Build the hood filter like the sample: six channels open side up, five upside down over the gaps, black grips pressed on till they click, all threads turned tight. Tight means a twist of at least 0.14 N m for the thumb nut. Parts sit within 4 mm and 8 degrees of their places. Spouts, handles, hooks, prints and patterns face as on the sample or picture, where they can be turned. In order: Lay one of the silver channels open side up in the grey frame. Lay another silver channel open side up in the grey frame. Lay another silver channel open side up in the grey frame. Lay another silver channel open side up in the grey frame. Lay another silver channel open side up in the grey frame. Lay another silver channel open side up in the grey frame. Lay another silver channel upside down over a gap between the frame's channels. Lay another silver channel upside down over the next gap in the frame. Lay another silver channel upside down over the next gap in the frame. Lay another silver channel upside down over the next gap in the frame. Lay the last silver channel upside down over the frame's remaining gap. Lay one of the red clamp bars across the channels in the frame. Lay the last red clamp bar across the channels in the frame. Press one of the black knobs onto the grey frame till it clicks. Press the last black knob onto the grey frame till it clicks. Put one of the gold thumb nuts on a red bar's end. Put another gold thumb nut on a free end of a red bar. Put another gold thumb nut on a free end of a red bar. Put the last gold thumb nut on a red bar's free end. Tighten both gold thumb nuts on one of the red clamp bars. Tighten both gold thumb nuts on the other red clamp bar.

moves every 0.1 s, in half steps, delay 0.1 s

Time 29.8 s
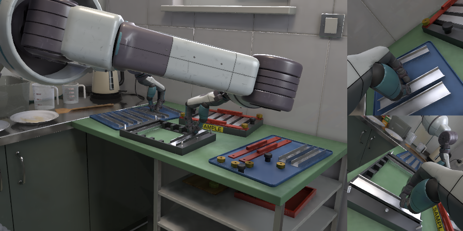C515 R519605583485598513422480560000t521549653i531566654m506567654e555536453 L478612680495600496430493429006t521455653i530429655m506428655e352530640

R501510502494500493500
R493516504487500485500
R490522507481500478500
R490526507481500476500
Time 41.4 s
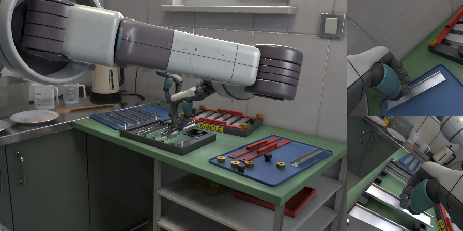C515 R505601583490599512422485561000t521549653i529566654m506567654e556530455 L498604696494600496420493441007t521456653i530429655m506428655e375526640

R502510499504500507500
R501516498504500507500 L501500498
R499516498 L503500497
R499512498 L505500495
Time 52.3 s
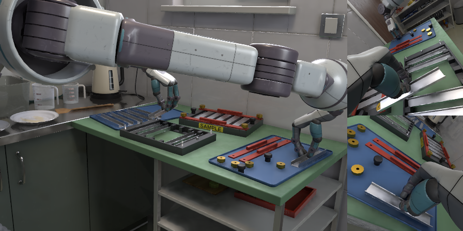C515 R614612548504600495430506571007t521544653i529572655m505571654e555530462 L493591607511599496411512545000t522451653i530434654m506433655e354528641

L498530426499528496500e524520497
L499548459499516498500
L500550484498506499500
L500542494
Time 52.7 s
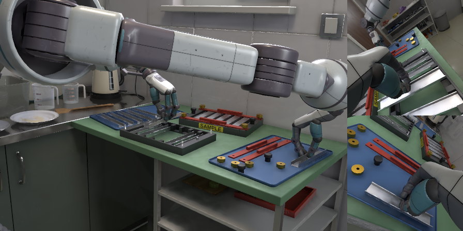C515 R614612548504600495430506571007t522544653i529572655m505571654e555530462 L493598594513599494421514559000t522451653i530434654m506433655e358532640

L501522502
L500510500
hold
hold
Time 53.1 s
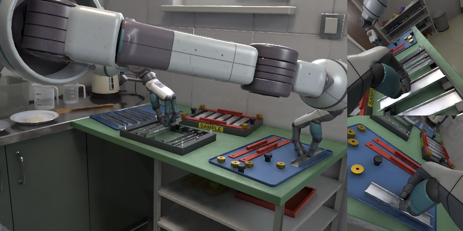C515 R614612548504600495430506571007t522544653i529572655m505571654e555530462 L493602594513599493421515559000t522451653i530434654m506433655e358535639

hold
L500506500501502496500
L501512498502504493500
L501516496502502493500
L501514498
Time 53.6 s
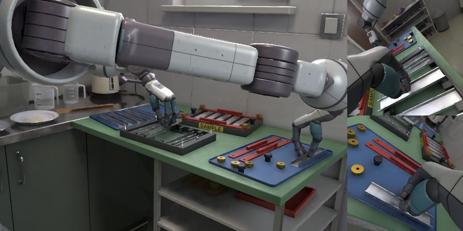C515 R614612548504600495430506571007t522544653i529572655m505571654e555530462 L493603593515599493422516560000t522451653i530434654m506433655e357537639

L499510496
L497506497498502501500
L498506499497502503500
L499510502495500504500
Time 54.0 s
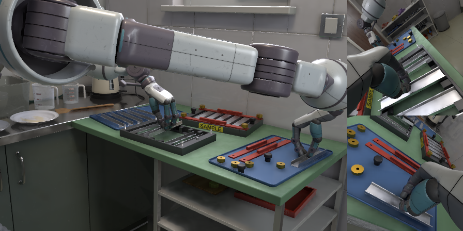C515 R614612548504600495430506571007t522544653i529572655m505571654e555530462 L493605593517598494422517561000t522451653i530434654m506433655e357538639

L499508504
L499508504499500502500
L502512499505500509500
L507520496513500515500
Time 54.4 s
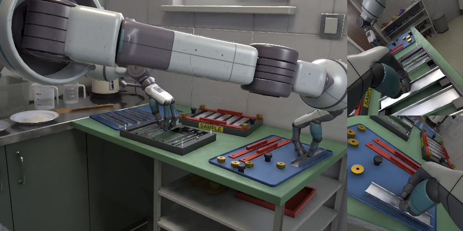C515 R614612548504600495430506571007t522544653i529572655m505571654e555530462 L492607593515599491422517560000t522451653i530434654m506433655e357539638

L508530492519500524500e558474507
L508540492520500526500e566476504
L507528496513500517500
Rt499500500 L504506501506500507500
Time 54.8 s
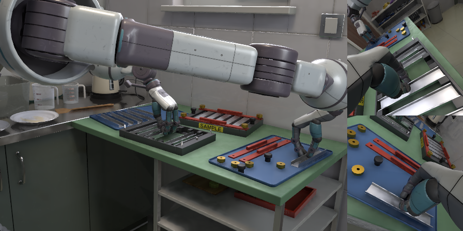C515 R614612548504600495430506571007t522544653i529572655m505571654e555530462 L493611592501600501421500561000t522451653i530434654m506433655e367535639

L498502501
hold
hold
Rt500504500i501496500m500496500 Lt501492497i499505498m500503498
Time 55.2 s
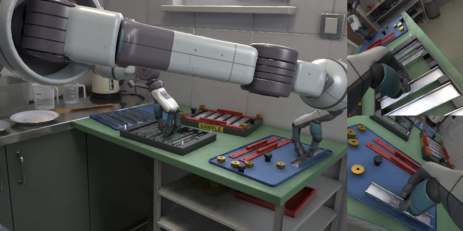C515 R614612548504600495430506571007t521544653i529572655m505571654e555530462 L493612593498600504421496561000t522451653i530434654m506433655e370534640

Rt500505500i501495500m500495500 Lt499500500i500501500m500501500
Rt500506500i500494500m500495500 Lt500501500i500499500m500499500
Ri500497500m500499500
Rt501506497i499496498m501498498 Lt500501500i500499500m500499500
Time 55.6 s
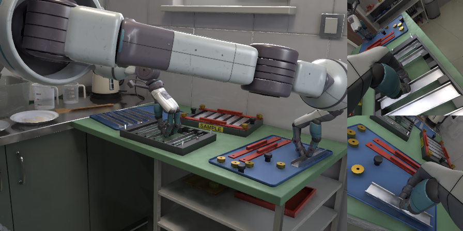C515 R614612548504600495430506571000t521547654i530568655m505568655e555530462 L493612592498600504421496561000t521452653i530433655m506432655e370534640

Rt502513495i500492496m501496497 Li500499500m500498500
Rt502517493i499489495m501494497 Lt500503500i500497500m500496500
Ri500490496 Lt500504500m500497500
hold
